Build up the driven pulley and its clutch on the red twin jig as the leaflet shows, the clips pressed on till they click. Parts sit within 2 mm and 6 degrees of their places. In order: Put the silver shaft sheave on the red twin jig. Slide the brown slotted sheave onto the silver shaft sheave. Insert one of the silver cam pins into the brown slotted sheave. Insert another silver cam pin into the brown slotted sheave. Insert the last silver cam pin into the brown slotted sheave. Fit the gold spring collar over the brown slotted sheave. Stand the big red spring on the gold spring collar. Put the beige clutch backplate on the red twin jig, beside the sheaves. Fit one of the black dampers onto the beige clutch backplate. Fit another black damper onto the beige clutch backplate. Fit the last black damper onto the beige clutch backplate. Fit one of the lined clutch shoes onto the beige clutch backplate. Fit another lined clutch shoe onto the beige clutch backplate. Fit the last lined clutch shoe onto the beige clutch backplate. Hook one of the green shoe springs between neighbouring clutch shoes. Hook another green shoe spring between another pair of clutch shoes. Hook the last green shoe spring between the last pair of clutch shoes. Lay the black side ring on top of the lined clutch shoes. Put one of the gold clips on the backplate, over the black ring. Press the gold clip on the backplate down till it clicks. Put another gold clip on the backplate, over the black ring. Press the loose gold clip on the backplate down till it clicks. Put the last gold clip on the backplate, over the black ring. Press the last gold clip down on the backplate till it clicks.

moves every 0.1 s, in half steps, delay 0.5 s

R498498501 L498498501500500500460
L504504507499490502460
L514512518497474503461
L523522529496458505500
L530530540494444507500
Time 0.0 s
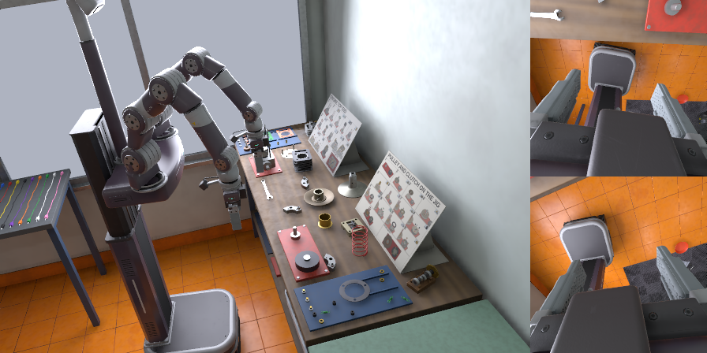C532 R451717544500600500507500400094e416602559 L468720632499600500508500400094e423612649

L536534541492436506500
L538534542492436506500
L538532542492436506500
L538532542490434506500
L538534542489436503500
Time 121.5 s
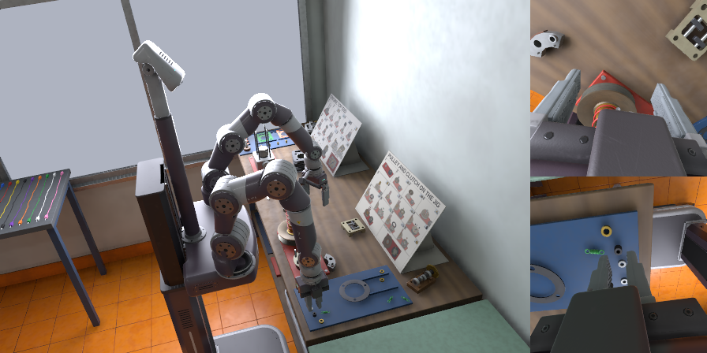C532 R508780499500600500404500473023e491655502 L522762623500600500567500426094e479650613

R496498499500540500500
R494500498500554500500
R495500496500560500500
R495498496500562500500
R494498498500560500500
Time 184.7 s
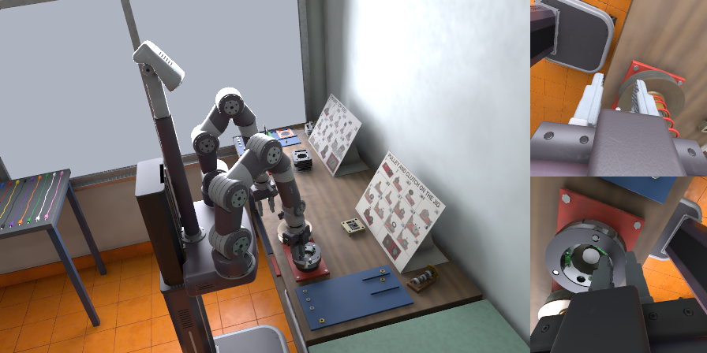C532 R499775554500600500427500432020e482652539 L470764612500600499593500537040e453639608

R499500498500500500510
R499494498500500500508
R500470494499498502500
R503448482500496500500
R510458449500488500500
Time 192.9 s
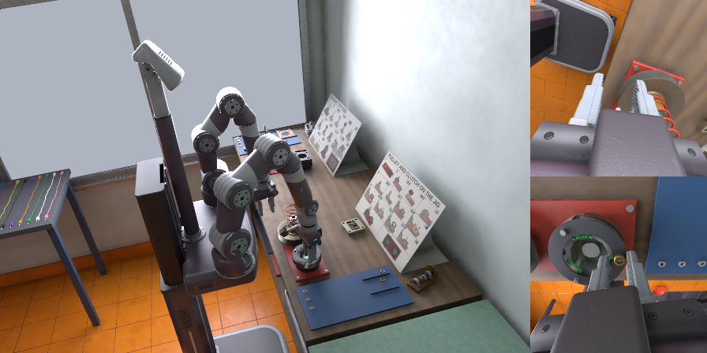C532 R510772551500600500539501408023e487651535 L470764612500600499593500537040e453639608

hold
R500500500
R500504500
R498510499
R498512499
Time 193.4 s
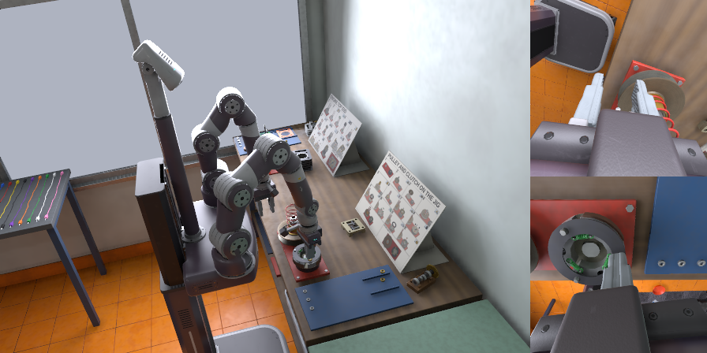C532 R510772551499600500539500408000e487651535 L470764612500600499593500537040e453639608

R499508498
R499504498
hold
hold
R498514499
R498520499
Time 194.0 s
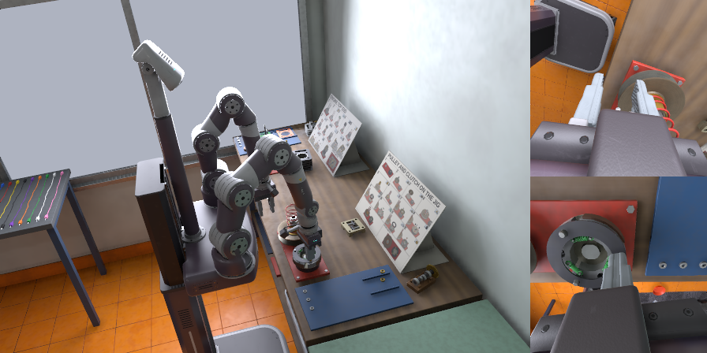C532 R510774551499600500539500408000e488653536 L470764612500600499593500537040e453639608

R499520498
hold
hold
hold
R505490495500504500500
R518466488500514500526
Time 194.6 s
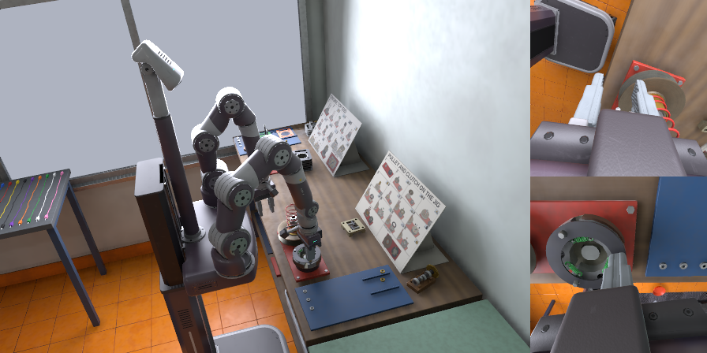C532 R510774551500600500539500408000e488653536 L470764612500600500593500537040e453639608

R548466476500534500500
R575486463500554500500
R587506456500564500500
R590516454498566499500
R592520455498564499500
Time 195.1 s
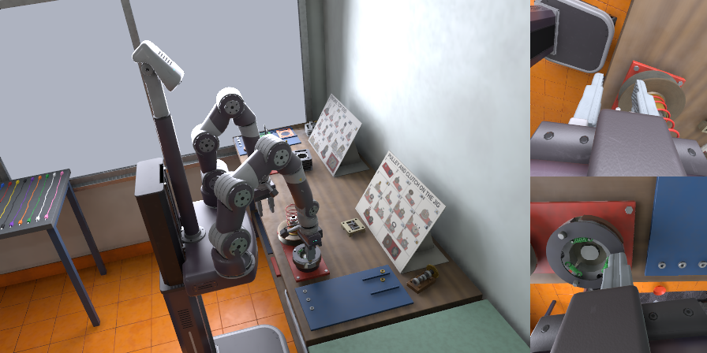C532 R512771550500600500535500406019e487651534 L470764612500600499593500537040e453639608

R592520455499564498500
R590520454499566498500
R590520454499566498500
R590520454499564498500
R590520454499564498500
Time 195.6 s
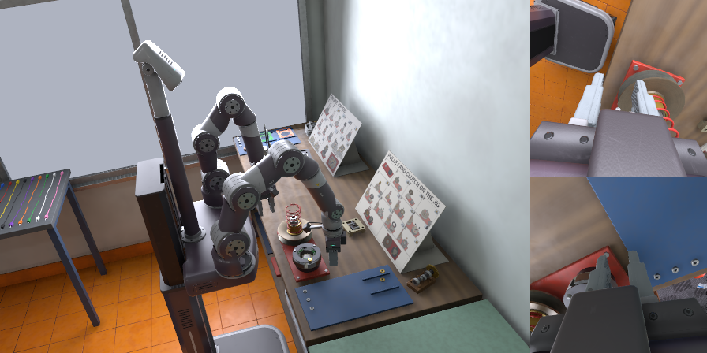C532 R537773538499600501474500403026e500657527 L470764612500600499593500537040e453639608

R587520456499564498500
R580520460499558498500
R561514469499544498500
R539508480499530498500
R519502491
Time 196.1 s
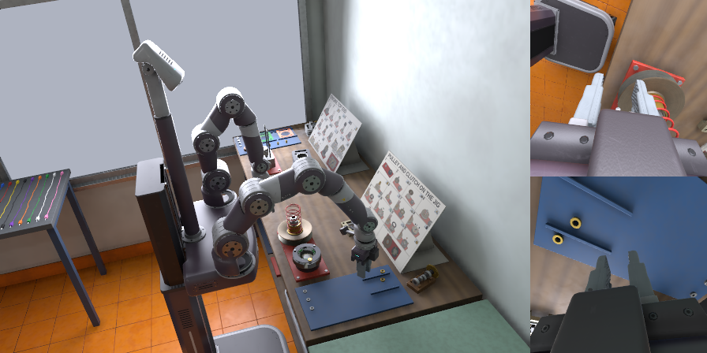C532 R561779526499600501424499435026e514670520 L470764612500600499593500537040e453639608

R507498498499504498500
R500498500
R498498499501500498500
hold
hold
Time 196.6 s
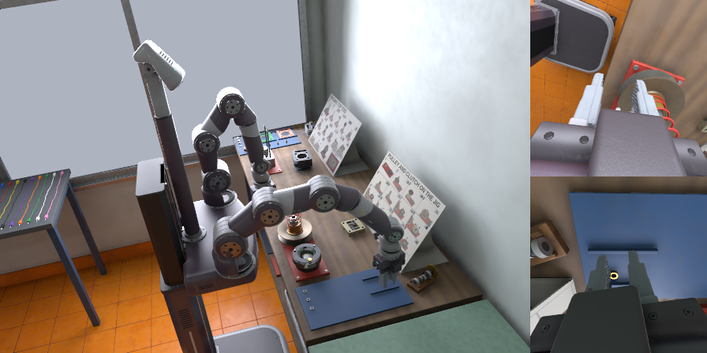C532 R574782521499600501408499460026e521680516 L470764612500600500593500537040e453639608

B500501500
B500509500
B501523499
B501531499
R497496512 B501528500
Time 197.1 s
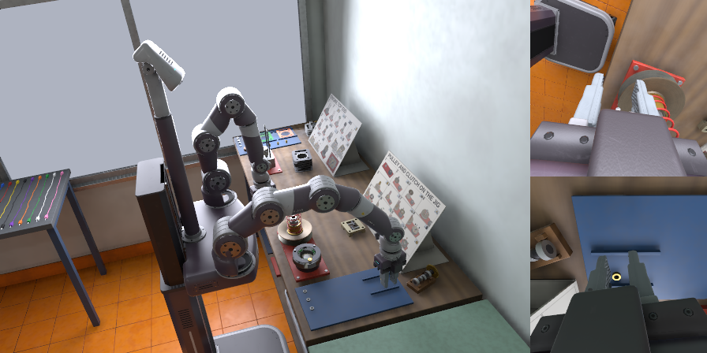C532 R574782520500600500408500461026e520680516 L470764612500600500593500537040e453639608

L497500503500500500500 B501516500
hold
hold
hold
hold
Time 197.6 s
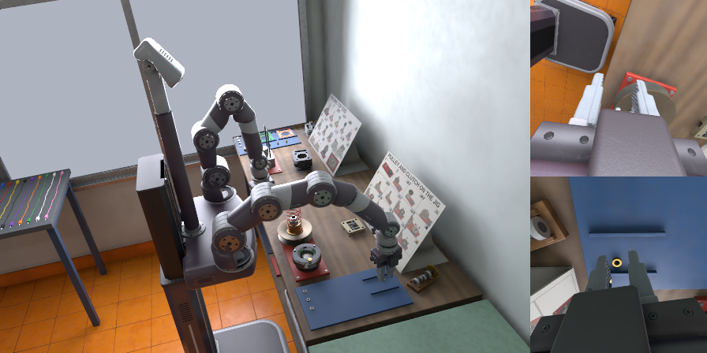C532 R572781532500600500408500461026e518680527 L468765623500600499593500537040e451639619

hold
hold
hold
hold
R501492496
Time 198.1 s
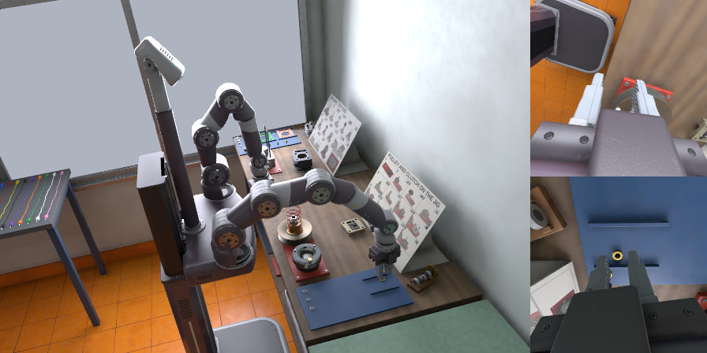C532 R572782532500600501408500461026e518680527 L468764623500600500593500537040e451639620

R504486495
R503488497
R499494498
hold
hold
